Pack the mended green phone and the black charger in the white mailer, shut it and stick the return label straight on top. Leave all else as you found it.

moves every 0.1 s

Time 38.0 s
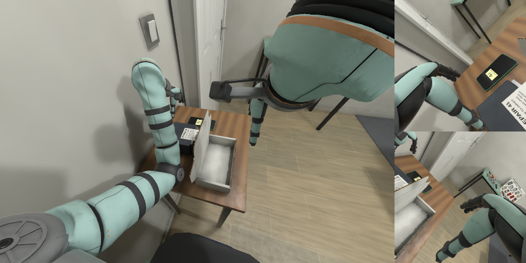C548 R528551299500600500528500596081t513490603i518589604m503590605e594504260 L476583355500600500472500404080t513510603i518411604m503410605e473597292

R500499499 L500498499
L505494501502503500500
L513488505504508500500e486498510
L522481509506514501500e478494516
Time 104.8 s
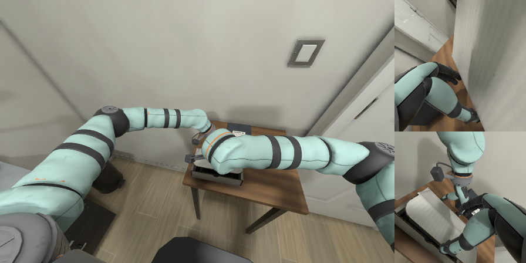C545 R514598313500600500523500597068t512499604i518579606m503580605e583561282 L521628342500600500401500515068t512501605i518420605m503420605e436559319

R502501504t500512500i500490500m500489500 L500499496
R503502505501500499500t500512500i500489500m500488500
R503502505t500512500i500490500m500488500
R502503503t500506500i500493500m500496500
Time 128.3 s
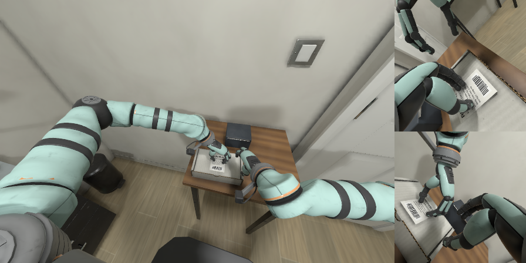C545 R537604311496594534489466593049t513509605i517570606m503570606e615568258 L518621324501600501402501521028t512479604i518439605m504439606e429551319

R533485498500490500500e534466462 L496503484t502502500
R523489498500493500500 L496502485t500502500
R511494499 L496501486
R503498500500499500500 L496498487t499501500m500498501
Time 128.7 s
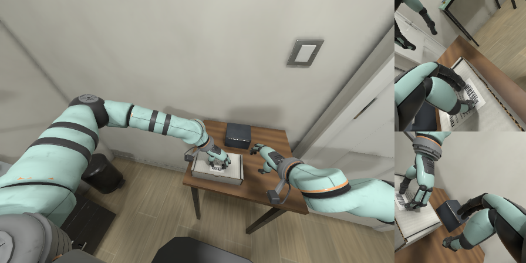C545 R548600310492594533479466592049t513508605i517570606m503570606e625558246 L517622319501600500402501521029t513481604i518439605m503439606e427549319

L496488492
L494477498499499501500m500499500
L482473502499496500500m500501499
L468474506500493500500
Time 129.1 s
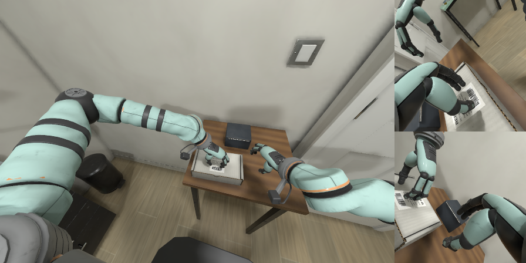C545 R548600310492594533479466592049t513508605i517570606m503570606e625558245 L513614317500600500402500518030t513482604i518439605m503438606e422544317

L460476508500491500500e462479483
L457478509500490500500
L457480509500490501500
L460481508499490501500
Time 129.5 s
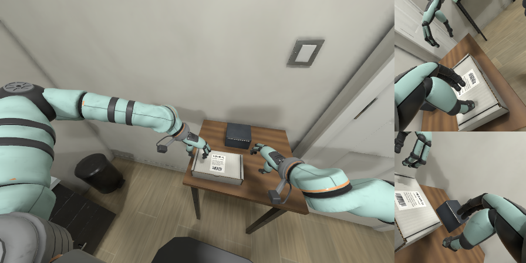C545 R548600310492594533479466592049t513508605i517570606m503570606e625558245 L495605322501600500400501503030t513482604i518439605m503439606e405536308

L468484506499492500500
L478489504500495500500
L488494502500498501500
hold
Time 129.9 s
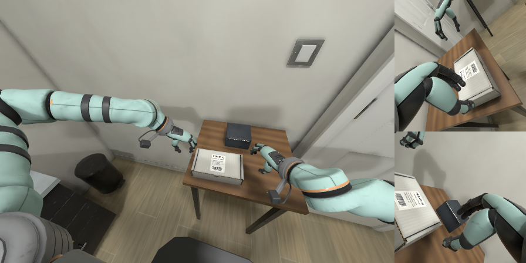C545 R548600310492594533479466592049t513508605i517570606m503570606e625558245 L485600324501600500400501495030t513482604i518439605m503439606e396533301

hold
hold
hold
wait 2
R499499499
